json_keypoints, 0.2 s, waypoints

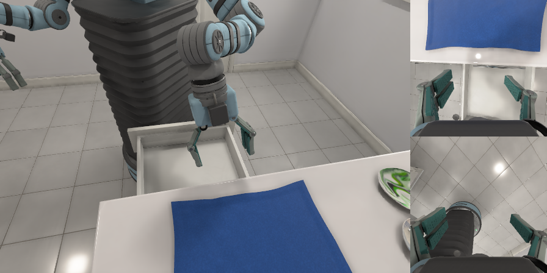R 454 -212 839, 0 0 -100, 0 -100 0, 120. L 357 571 903, 8 35 -94, 73 -66 -19, 102. Camera 631 682 1270, -59 -35 -73, -54 84 4
{"right": {"points": [454.2, -212.1, 959.3, 454.3, -142.1, 839.3, 454.3, -282.1, 839.3]}, "left": {"points": [348.4, 529.3, 1015.0, 402.0, 530.5, 891.5, 312.8, 611.1, 914.1]}}

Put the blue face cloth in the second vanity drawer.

{"right": {"points": [454.4, -211.9, 959.4, 454.5, -141.9, 839.4, 454.4, -281.9, 839.4]}, "left": {"points": [362.1, 567.3, 1008.8, 428.1, 560.1, 888.4, 331.1, 651.5, 904.6]}}
